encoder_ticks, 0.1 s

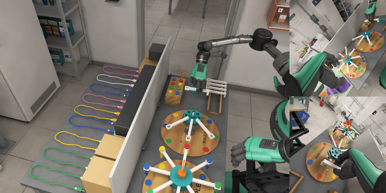R joints 107 63 -98 100 128 -70 -59, 453 -184 203, 0 2 -100, -1 100 2, 6, tips 15 36 124, 24 57 126, 7 58 125, -10 43 55, -22 42 51. L joints 105 103 -45 123 118 -100 10, 267 355 417, 0 0 -100, -94 35 0, 46, tips 15 -16 125, 21 -77 126, 4 -77 125, -12 -78 122, -28 -80 109. Torso joints 291. Base. Camera 451 790 1023, 22 -70 -68, -96 -29 -1
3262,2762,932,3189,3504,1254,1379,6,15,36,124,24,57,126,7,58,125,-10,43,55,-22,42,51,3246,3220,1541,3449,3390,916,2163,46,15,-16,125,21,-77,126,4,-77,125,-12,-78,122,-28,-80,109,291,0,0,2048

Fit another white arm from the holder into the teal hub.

3253,2636,942,3101,3507,1283,1409,0,18,59,115,21,44,121,6,48,120,-10,42,55,-22,42,50,3247,3221,1541,3449,3391,916,2163,46,15,-16,124,21,-77,126,4,-76,125,-12,-78,122,-28,-80,109,291,0,0,2048
